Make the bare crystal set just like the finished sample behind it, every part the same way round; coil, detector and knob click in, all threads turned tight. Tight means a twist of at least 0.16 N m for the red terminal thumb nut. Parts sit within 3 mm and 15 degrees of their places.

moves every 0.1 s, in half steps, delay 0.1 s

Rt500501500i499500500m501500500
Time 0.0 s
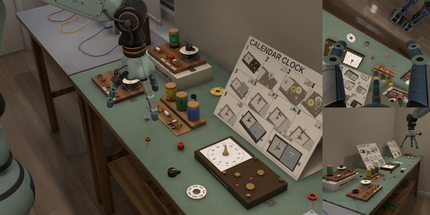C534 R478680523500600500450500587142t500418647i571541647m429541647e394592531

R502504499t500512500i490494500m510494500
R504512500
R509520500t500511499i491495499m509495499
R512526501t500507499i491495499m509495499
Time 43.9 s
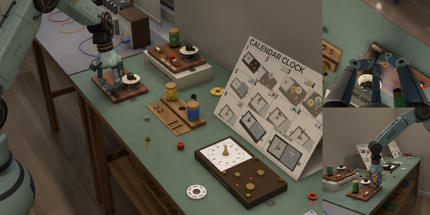C534 R444735635513598482451522584008t500494645i514507646m486507646e405620584

R494506506486502474500
R496504505491502482500
hold
Ri495499498
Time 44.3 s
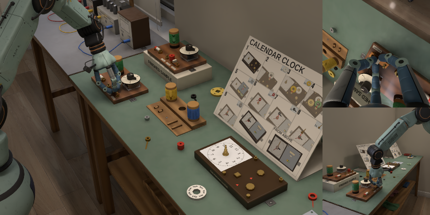C534 R444736636529592473457538582008t500494646i514507646m486506646e402623589

R500500500
Ri496500498m504500498
Rt500501500i499500500m501500500
Rt500499500i501501500m499501500
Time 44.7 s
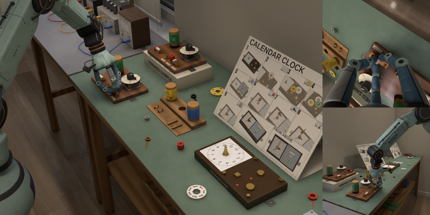C534 R444736636530592473458538582009t500494646i514507646m486506646e402623589

Rt500496500i503502500m497502500
Rt500494500i504503500m496503500
Rt500483500i511508500m489508500
Ri507505500m493506500
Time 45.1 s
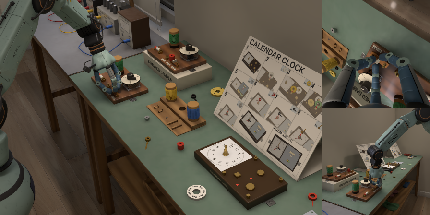C534 R444736636530592473458538582015t500490646i517508646m483507646e402623589

Ri503503500m497503500
Rm498502500
Rt500498501m498501501
hold
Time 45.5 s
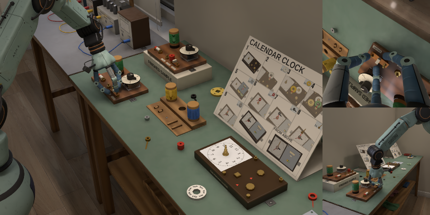C534 R443736636530592473458538582034t500475646i522513646m479512646e402623589

hold
Rm497501501
R501498502
R502496499m497502501
R503484496
R508470489m497501501
R526462463501500502500m499500500
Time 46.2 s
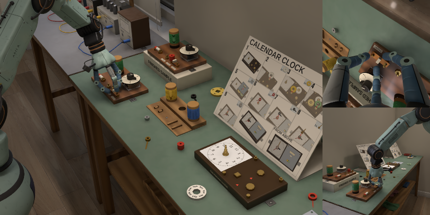C534 R444735635530592473458538582035t500474647i522513646m478514647e401622588

R545464435502498504500m501499500
R559472416504498507500
R568482407506496511500
R571492403509496513500
